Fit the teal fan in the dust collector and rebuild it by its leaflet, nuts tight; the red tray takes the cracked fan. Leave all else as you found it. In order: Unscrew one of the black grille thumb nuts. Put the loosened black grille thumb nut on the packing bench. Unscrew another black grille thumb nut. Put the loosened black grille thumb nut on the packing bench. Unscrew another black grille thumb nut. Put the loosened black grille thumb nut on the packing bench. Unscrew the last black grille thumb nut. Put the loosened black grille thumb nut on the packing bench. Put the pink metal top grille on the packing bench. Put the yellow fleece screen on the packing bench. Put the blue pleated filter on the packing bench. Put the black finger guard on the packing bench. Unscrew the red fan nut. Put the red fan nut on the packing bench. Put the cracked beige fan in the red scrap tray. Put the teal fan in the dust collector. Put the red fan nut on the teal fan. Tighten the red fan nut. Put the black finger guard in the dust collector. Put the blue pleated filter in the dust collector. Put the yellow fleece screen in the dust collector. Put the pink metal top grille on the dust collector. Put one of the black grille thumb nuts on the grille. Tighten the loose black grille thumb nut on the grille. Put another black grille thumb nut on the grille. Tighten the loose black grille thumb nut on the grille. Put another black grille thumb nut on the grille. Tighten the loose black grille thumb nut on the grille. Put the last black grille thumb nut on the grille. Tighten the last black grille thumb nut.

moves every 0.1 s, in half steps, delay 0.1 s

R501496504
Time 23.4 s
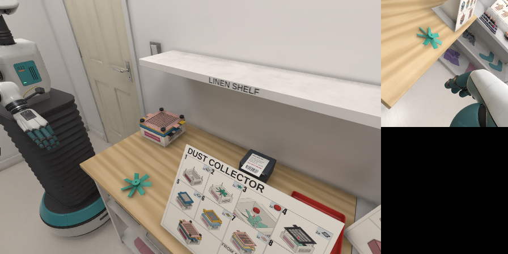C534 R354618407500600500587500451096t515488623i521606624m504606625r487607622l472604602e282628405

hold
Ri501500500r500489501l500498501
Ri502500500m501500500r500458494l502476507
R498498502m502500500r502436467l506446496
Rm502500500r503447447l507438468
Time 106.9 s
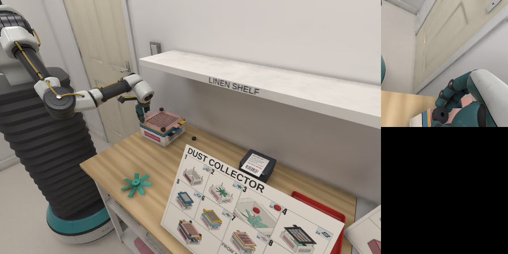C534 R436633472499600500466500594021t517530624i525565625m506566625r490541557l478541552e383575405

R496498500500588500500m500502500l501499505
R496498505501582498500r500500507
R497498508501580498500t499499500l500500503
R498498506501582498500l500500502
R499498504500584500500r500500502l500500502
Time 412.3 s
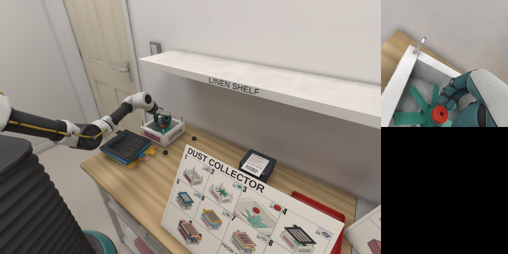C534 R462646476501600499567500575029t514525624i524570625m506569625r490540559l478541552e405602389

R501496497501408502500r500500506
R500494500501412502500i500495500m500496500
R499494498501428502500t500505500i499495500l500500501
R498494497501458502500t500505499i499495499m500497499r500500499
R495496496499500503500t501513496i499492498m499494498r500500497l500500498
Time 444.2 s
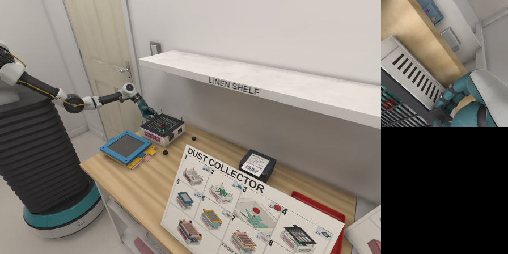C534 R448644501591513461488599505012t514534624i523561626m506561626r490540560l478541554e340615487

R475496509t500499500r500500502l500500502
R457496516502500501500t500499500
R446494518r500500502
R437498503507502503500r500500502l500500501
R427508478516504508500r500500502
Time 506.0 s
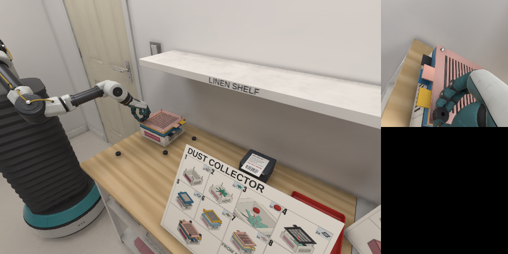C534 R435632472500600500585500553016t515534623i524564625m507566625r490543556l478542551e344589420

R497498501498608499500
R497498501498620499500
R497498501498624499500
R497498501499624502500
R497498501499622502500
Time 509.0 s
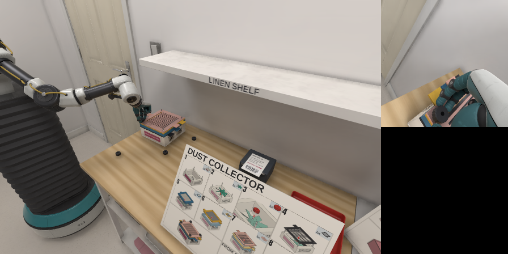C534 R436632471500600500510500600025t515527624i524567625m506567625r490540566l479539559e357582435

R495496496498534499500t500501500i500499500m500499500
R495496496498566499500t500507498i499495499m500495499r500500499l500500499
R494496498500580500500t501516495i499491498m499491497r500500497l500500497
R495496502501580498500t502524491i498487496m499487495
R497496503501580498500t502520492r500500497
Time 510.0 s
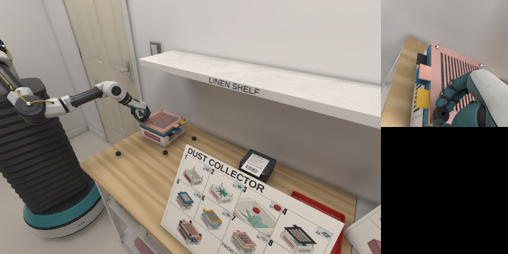C534 R435632472500600500590500544016t515534623i524565625m506566625r490540561l479540555e343590421

R497496501498616499500t502519493r500501497l500500498
R498494499498620499500
R498494499498622499500
R498496499498622499500r499501499l500501499
R498494499497620501500
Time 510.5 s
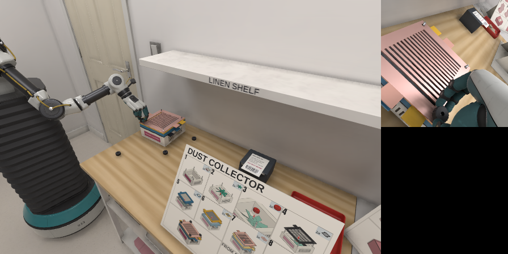C534 R435632472500600501586501449016t516533623i524564625m506565625r490541557l479540552e342603450

R496494499497606501500
R496494499497596501500t501519493r500501499
R494494498498570499500t500509497i499495498m500495498r500501500
R493494497500536500500t500499500i500501500m500501500r500499500
R493494497t500498500i500502500m500502500r500499500
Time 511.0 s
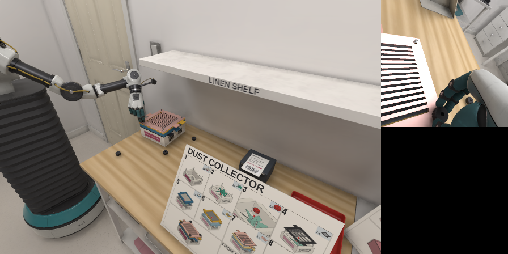C534 R436632473501600500514500401017t516533623i524564625m506565625r490542556l478541551e354591475

Rt500496500i500504500m500504500
R496496499500500500500t499497500m500504500
Rm500502500
Rt500498500r500500501l500500501
Rt499497500r500500503l500500503
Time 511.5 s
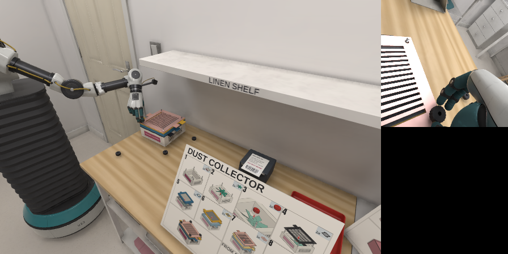C534 R435632472500600500509500400026t516529623i524569625m506570625r490541556l478541551e354589476

Rt499496500r500499503l500499503
R498496499500476500500t499497501r500499506l501498506
R498498499500440500500t499498501i500501500
R497500497500412500500l500500503
R497498497500396500500t500499500m500501500r500500502l500500502
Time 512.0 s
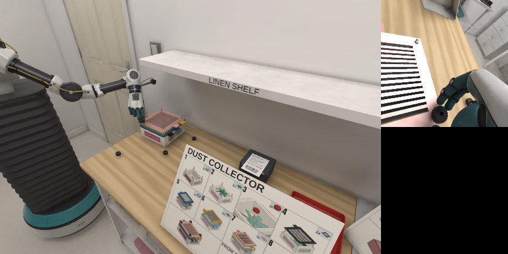C534 R436632473500600500521500402030t515525624i524569625m506569625r490540561l479540556e352594472

R497496497500386500500r500500502
R496496499500380500500r500500502
R496496499502378501500
R498496499502378501500
R498494499503380499500
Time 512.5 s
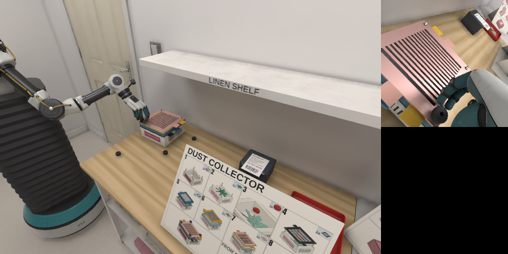C534 R435633472499600499596500471032t515523624i524570625m506570625r490540565l479539559e342603443

R497494501504392500500
R498494499504406501500r500500501
R500496500502416501500
R502494501503420499500
R503494499502422501500
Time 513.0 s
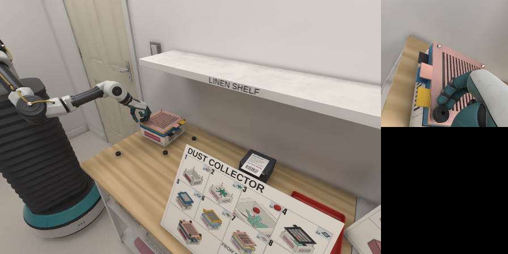C534 R435633472500600499581501559032t515523624i524570625m506570625r490540566l479539559e345588420

R501494496502424501500t500504500i500496500m500495500
R501496498502424501500
R500496500502424501500t500504500
R499496502502426501500t500504500i500501500
R495494502502448501500m500501500
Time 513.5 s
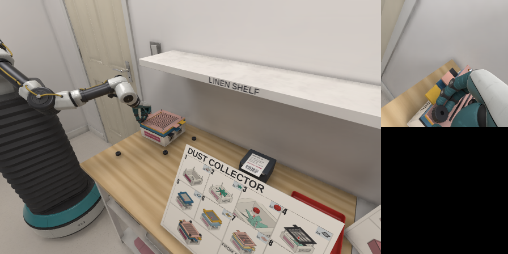C534 R436633471500600500525500597025t515527624i524568625m506566625r490540566l479539559e354583430

Rt500503500
R494496498498522499500t500503499i499497500m500497499r500500499
R496496499498556499500t501511497i499492499m500492498r500500497l500500498
R494496498498572499500t502520493i498488497m499488496
R496496500500576500500t503522492i498489496m499488495r500500497l501500497
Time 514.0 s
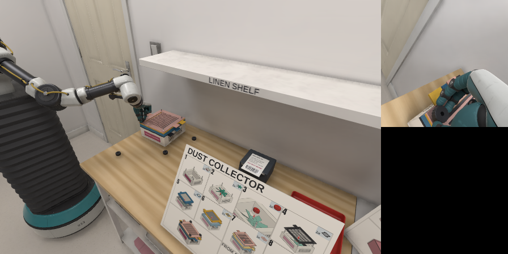C534 R436633471500600500520500598019t515531624i524566625m506565625r490540565l479539559e356583432

R495496502501578498500t503521492i498488496m499487495r500500497
R497494503501580498500r500500497l501501498
R497494503501580498500r500500497l500501498
R497494503500582500500t502521492r500500497l500500498
R497494503500584500500l500500498
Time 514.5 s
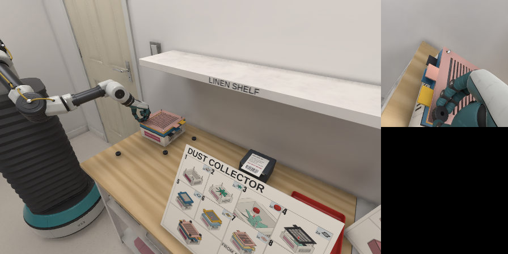C534 R435633471499600500578500563016t515533623i523565625m505563625r490540561l479540555e345587420

R497494503498594499500r500501497l500501498
R499494504498610499500
R499494504498620499500
R499494504498622499500r500501499l500501498
R499494502498624499500
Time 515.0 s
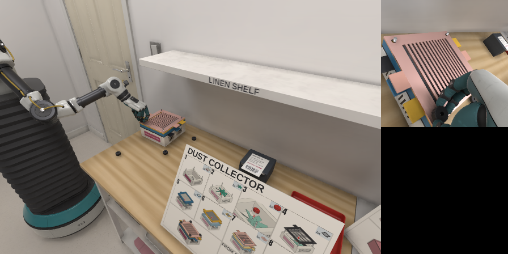C534 R435633472499600501598501480016t515533623i523565625m505563625r490541557l478541552e341602439

R501494503497624501500
R499494502496614500500r499501499
R499494502496600500500
R499494502497586501500t502517494i499493498m500492497
R497492501499556502500t501506498i500498499m500497499r501500500
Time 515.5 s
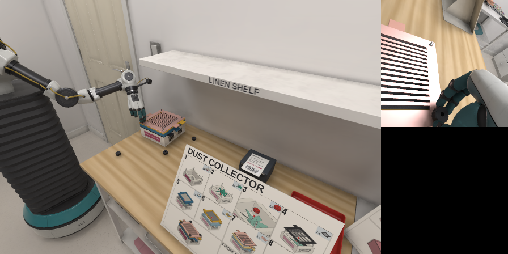C534 R436633472500600501535500406016t515532624i523564624m505563625r490542556l478542551e350596470

R497492501500518500500t500499500i500501500m500501500
R496494499500472500500t500497500i500503500m500503500
R496494499500438500500t501495500i500505500m500504499
R494496498500416500500i500504500m500503500
R496496499500400500500t500498500i499500500m500502500
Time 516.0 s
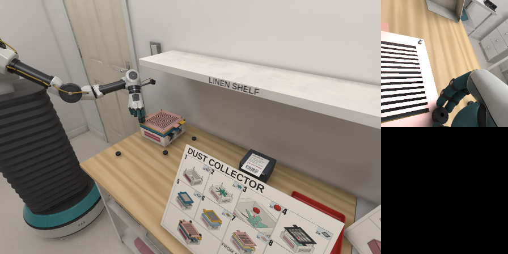C534 R436632472500600500532500405023t514529624i523567625m505566625r491542556l478542551e351595471

R496498499500388500500t500498500i500499500m500502500r499500503l500499501
R496496499500380500500t500498500i500500501m501502500r499499504l501498505
R496496499500378500500t500498501r499499508l500498504
R497496501502380501500t500498501r500499506l501498506
R497496501502384501500i500501500l500499504
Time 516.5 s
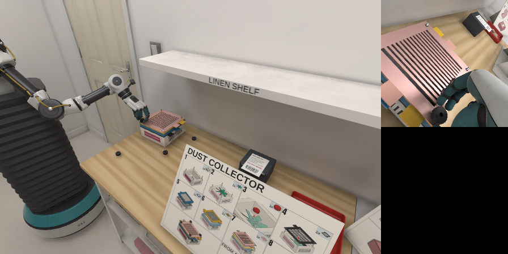C534 R436632472500600499593500463029t515525624i523569625m506569625r490541559l479540553e342602442

R498494499504396501500r500500502l500499504
R498494499504408500500r500500502l500500502
R501496498504418500500
R501496498502420501500
R503494499502422501500
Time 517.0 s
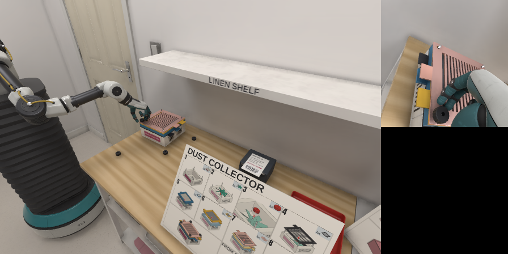C534 R435633472500600499581500559031t515524624i523570625m506570625r490540566l478539559e345588420

R501496498502422501500t500506500i500495500m500496500
R501496498502424501500
R500496500500424500500i500495500m500496500
R499496502500424500500t500504500i500499500m500496501
R495496502500448500500t500502499i500497499m500499500
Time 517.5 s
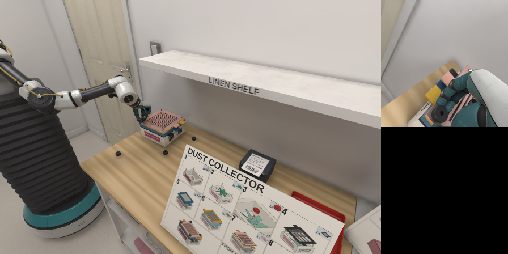C534 R436632471500600500525500597023t515529625i524567626m506566625r490540566l478539559e355583431

Rt501509497i499494498m500497498r500500498l500500499
R494496498498522499500t502517494i499491497m500494496r500500497l501500497
R495494496498556499500
R494494498500574500500t502516495i499491498m500494498r500500497
R496494500501578498500t503517494i498489497m499492497r500500497l501501498
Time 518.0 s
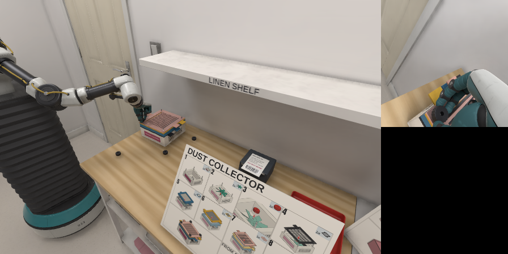C534 R436633471500600499520501598017t514532623i524565625m506564624r490540563l479539557e355583432

R495494502501578498500t504519493i498488496m499490496l501501498
R495494502501578498500t505521492i498487496m499490496r500500497l500500498
R497494503501580498500l500500498
R497494503501584498500r500501497l500500498
R497494503500584500500l500501498
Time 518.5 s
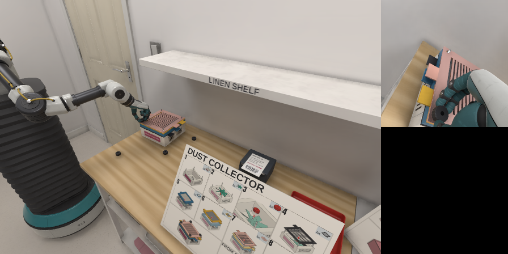C534 R435633471499600500573500568016t514533623i524565625m506564624r490540560l479540554e345587420

R499494504500594500500
R499494504498606499500r499501498l500501499
R499494504498616499500
R500494504498620499500
R500494504498622499500m500493497r500501499l500501499
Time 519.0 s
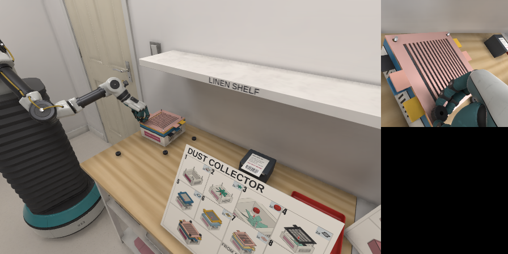C534 R435633472499600501598501481016t514533623i524565625m506562624r490542557l479541552e341601438

R500494504496626499500
R500492504496616500500
R501492503497602501500
R502492501498588499500t504518494i498490497m500494498
R500492500498558499500t502507498i499496499m500498499
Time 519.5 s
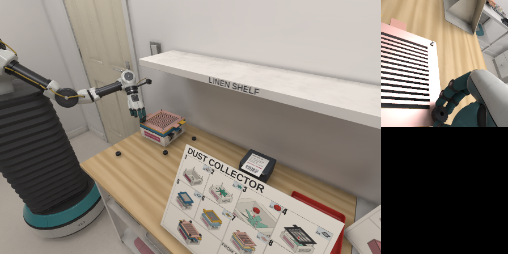C534 R435633472499600501536501407016t513532623i524564625m506563624r490542556l478542551e350596470

R498492499498526499500t501499500i500501500m500501500
Rt501497500i500503500m500502500
Rt501496500i500505500m500504500
hold
Ri500502500m500502500
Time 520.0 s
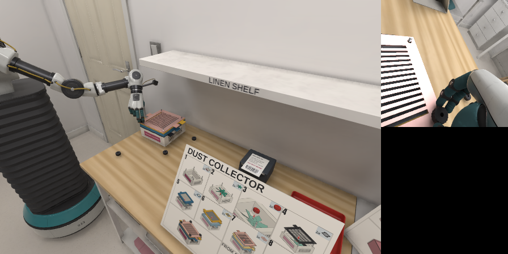C534 R436632472500600500510500401022t514529624i524567625m505565624r490542556l478542551e355589476

R497496501t500497500i500501500m500501500r500498503l500499501
Rt501497501m501502501r500498506l501498505
Rr500498506l500498504
R496496500500486500500r500500503l501498506
R496496500500456500500r500500502
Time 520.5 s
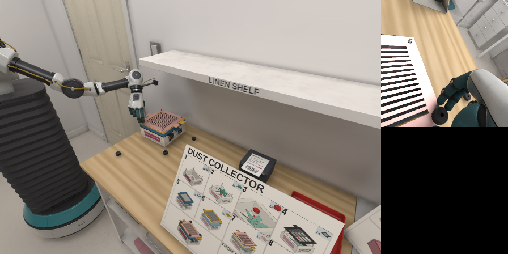C534 R436632472500600500511500401030t514524624i524569625m506569625r490540562l478540555e355589477

R494498500500430500500m500501500r500500502l501500504
R493496497501412498500l500500502
R494496498501394498500r500500502
R496496499500384500500r500500502
R496496499500380500500r500500502
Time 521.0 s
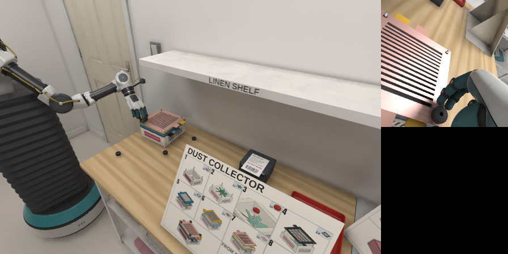C534 R435633472500600500575500434031t515524625i524570625m506570625r490540564l478539559e345602460

R498496499502378501500
R498496499502376501500
R498494499503386499500
R498494499503402499500
R498494499504412501500
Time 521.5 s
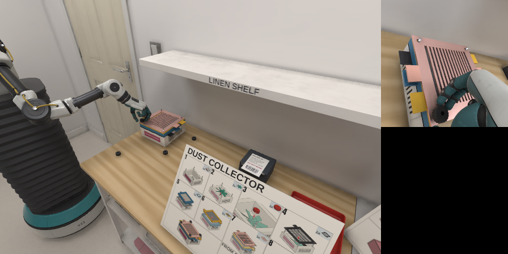C534 R435633472500600499595500531031t515524625i524570625m506570625r490540566l478539559e342596426

R500496500504418501500
R503494499502422501500
R503494497502424501500
R501494498502422501500t500506500i500496500m500495500
R500496500502420501500
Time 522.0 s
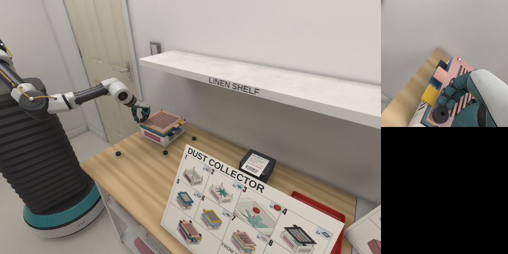C534 R435632471500600499551501586030t515524625i524569625m506570625r490540566l478539559e349585422

R499496502500420500500i500496500m500495500
R497496503500436500500t500501500i499500500m500499500
R495496502500464500500t501506498i499497499m500498499r500500499
R496496499500506500500t502514495i499494498m500494497r500500497l501501498
R495496496498546499500t502522492i499490497m499490496
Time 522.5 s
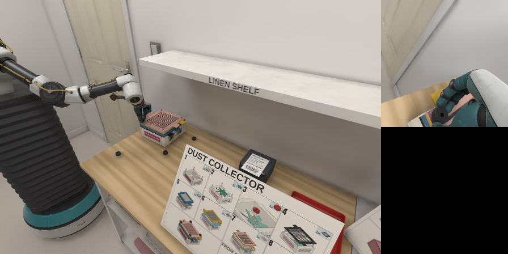C534 R436633472500600500503500600020t515530624i523565625m506565625r490540565l478539559e359581439

R494494498498570499500r500500497l501501497
R494494500501578498500t502521492i499489497m499490496r500500497
R495494502501578498500i499488497m500489496l500500498
R497494503501578498500r500500497l500500498
R497494503501580498500l500500498
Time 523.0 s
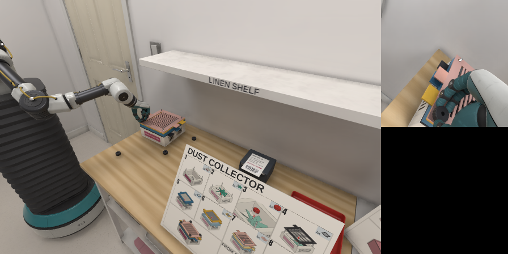C534 R435633471500600500560501580016t514533623i524564625m506565625r490540561l479540555e349585422

R497494503501584498500t504521492r500501497l500501498
R497494503500584500500
R497494503498592499500m500488495r500501498l500501498
R497494503498606499500
R499494504498618499500r500501498l500501498
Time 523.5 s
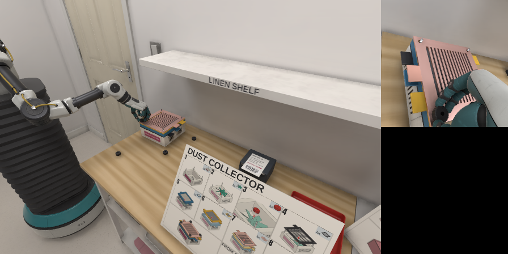C534 R435633472499600500599500517016t515533623i524564625m507564625r490541558l478541553e342594425

R499494504498624499500
R499494504498624499500
R499494504498622499500m499489496r499502499
R499494502497618501500
R499494502497604501500
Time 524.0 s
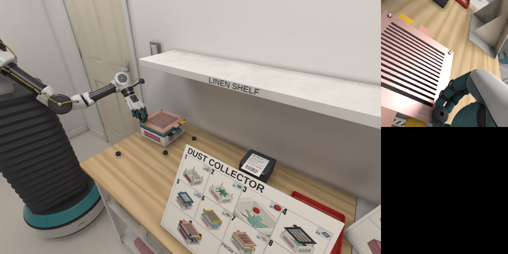C534 R435633472500600501562501421016t515533623i524564625m507564625r490543556l478542551e345602458

R497494501497592501500t503520493m499491496
R497492501498566499500t501509498i499495499m500496499
R496492500498532499500t500499500i500501500m500501500
R496494500500486500500t500498500i500503500m500503500
R496494500500446500500t500496500i500505500m500504500
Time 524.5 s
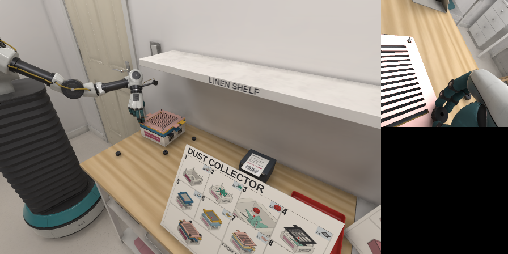C534 R436633472500600500510500401019t515531624i525565625m506565625r490543556l478542551e355589476

R496494499500422500500t500494500i500505500m500505500r500498503l500499501
R496496499500404500500t500494500r500499503l501498505
R496498499500390500500i499501500m500502500r500498507l500499503
R497498497500380500500r500499504l501498506
R497496497500378500500
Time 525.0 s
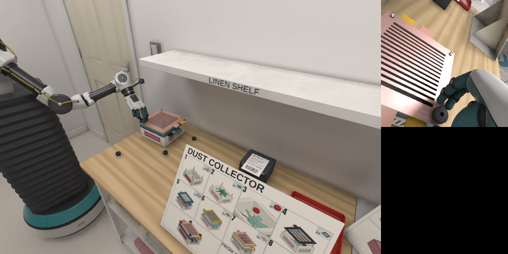C534 R435633472500600500579500438031t515524624i524570625m506570625r490541561l478540555e345602458

R496494499501378498500r500500502
R496494500503380499500r500500502l500500502
R497494501502390501500r500500502
R500494500502406501500r500500502
R500496500504414501500r500500502
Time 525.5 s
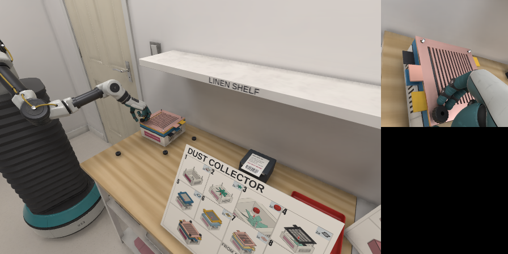C534 R435632472500600499593500536031t515524624i524570625m506570625r490541564l478539559e342595425

R501496498504418501500
R503494499502422501500r500499501
R501494496502422501500t500502500i500497500m500497500
R501496498502422501500t500503500i500495500m500495500
R500496500502422501500
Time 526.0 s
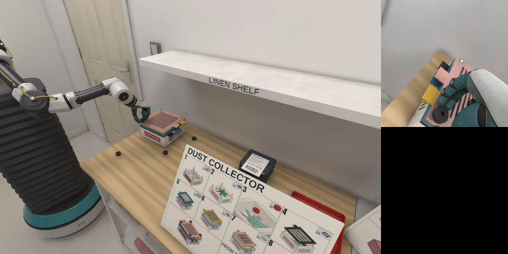C534 R435633471500600499547501588029t515525624i524568625m506569625r490540566l478539559e349585423

R499496502500424500500t500503501i500501500m500495500
R497494503500444500500i500501500m500501500
Rt500503500m500501500
R494496498498518499500t500501500i500498500m500499500
R495496496498554499500t501509498i500494499m500494499r500500499l501500499
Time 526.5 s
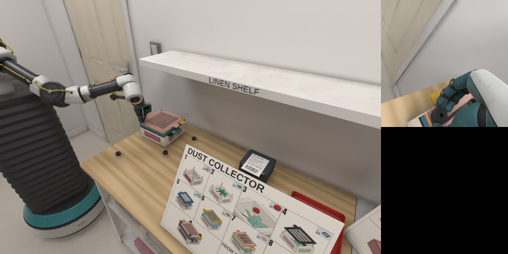C534 R436632472500600500505500600024t515528625i524568625m506566625r490540566l478539559e359581439

R494496498501574498500t501517495i499490498m500490497r500500497l501500497
R494496500501578498500t502524491i498488496m499487494
R495496502501578498500t502521492m499486494r500500497
R497494503501580498500t503521492i498488496m499485494r500500497l501501498
R497494503501582498500l501501498
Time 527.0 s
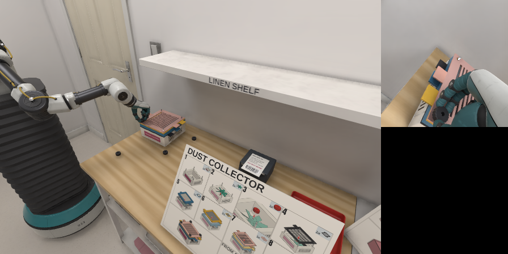C534 R435633472500600500563501577016t514533623i523564625m506564625r490540563l479539556e348585422

R497494503501582498500r500500497l501501498
R497494503500584500500r500501497l500500498
R497496503500594500500
R497496501498608499500r500501497l500500498
R497494501498620499500
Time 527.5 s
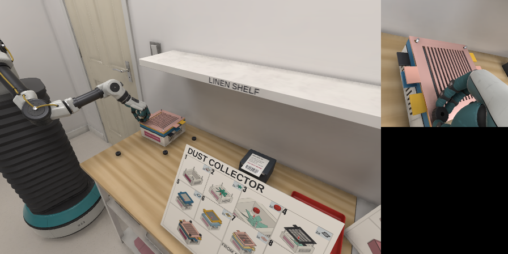C534 R435633472500600501599500510016t515533624i524564625m506564625r490541559l479540553e342596426

R499494502498622499500
R499494502498624499500m500487495r500501499l500501499
R499494502497624501500
R497494501497614501500t502521492i499490497m500489495
R497494503497600501500t502520493i499491497r499501499l500501499
